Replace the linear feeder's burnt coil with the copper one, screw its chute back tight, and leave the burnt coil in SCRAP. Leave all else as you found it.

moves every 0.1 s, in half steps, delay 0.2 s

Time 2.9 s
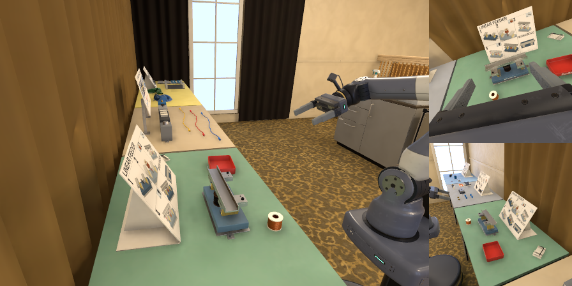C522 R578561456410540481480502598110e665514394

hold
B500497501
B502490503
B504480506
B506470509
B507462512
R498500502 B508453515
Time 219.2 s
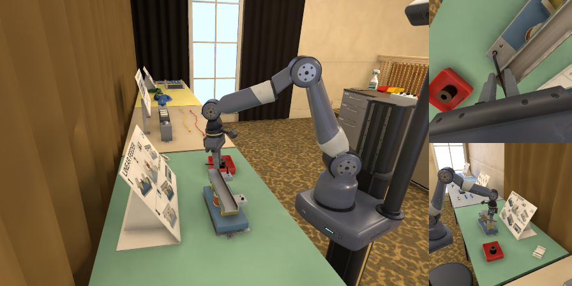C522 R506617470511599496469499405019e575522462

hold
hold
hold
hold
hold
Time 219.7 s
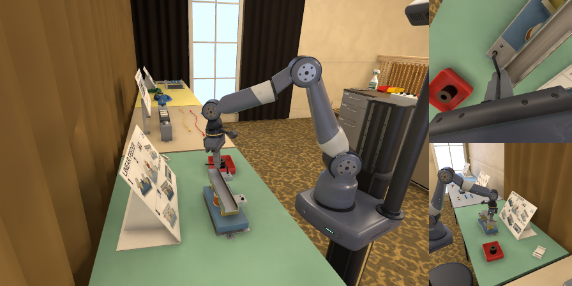C522 R506617470511599496469499405004e575522462

R502498498502500502500
R502494498505500512500
R504492498507502520500
R506494502505514516500
R505498508502530506500
R507500510500536500500
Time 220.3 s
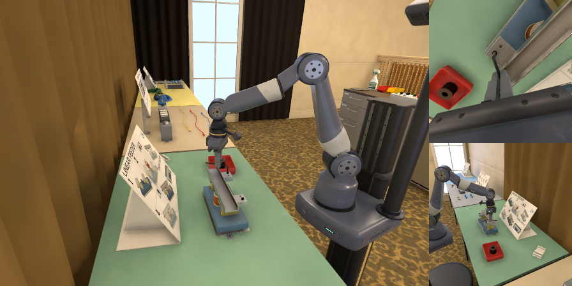C522 R506616469501600500467500406004e579519461

R507500510500536498500
R507500510500536500500
R509500509500536500500
R509498509500536500500
R509500509500536500500
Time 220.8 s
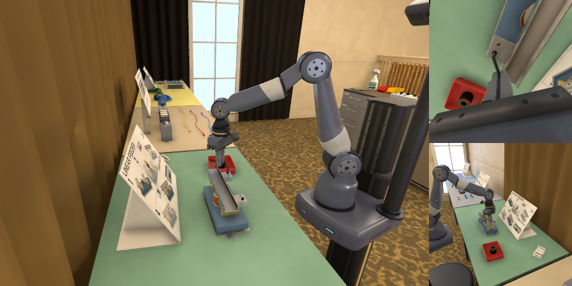C522 R508616472500600500438500422004e582518462

R511500509500536500500
R512500507500536500500
R512500507500536500500
R512500505500536500500
R514500505500538500500
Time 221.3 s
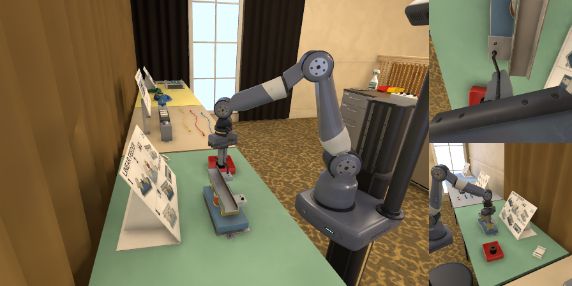C522 R510616474500600500415500447004e584517462

R514500505500538498500
R514500503498536498500
R514500503498536500500
R514500501500538500500
R514500501500538500500
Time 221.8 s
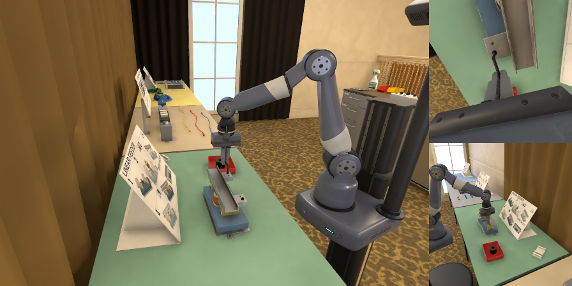C522 R513616476500600500403500478004e586517462

R514500499498538498500
R514500499498538498500
R514500499498538500500
R514500497498538500500
R514500497498538500500
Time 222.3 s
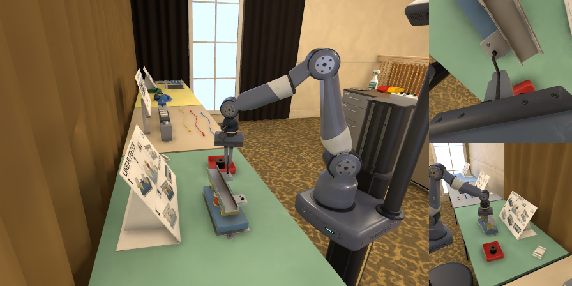C522 R517616476500600501401500512004e588516462

R514500495498538500500
R514500495498540500500
R514500493498540500500
R514500493498538500500
R515500491498540500500
